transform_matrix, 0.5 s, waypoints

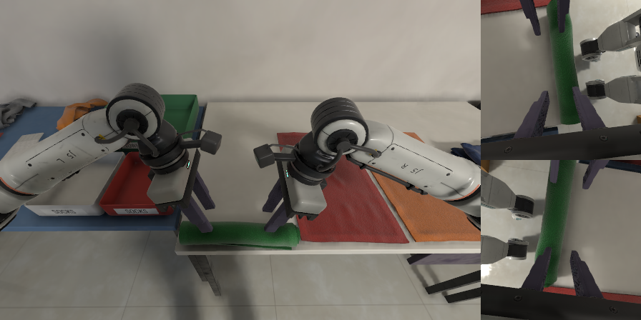R 363 -66 880, 0 24 -97, 100 1 0, 37. L 359 74 895, -7 -25 -97, -100 0 8, 46. Base. Head 0 46. Camera 151 0 1285, 70 0 -72, 0 -100 0
right matrix: -0.005 1.000 -0.003 0.363 0.970 0.006 0.242 -0.066 0.242 -0.002 -0.970 0.880; gripper: 0.037
left matrix: 0.023 -0.997 -0.074 0.359 -0.968 -0.004 -0.249 0.074 0.248 0.078 -0.966 0.895; gripper: 0.046
base: 0.000 0.000 0.000
head: 0.001 0.799

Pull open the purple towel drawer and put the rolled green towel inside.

right matrix: 0.003 1.000 -0.001 0.363 0.970 -0.003 0.242 -0.067 0.242 -0.002 -0.970 0.880
left matrix: 0.054 -0.968 -0.245 0.351 -0.980 -0.005 -0.199 0.029 0.192 0.251 -0.949 0.897; gripper: 0.066
head: 0.001 0.798
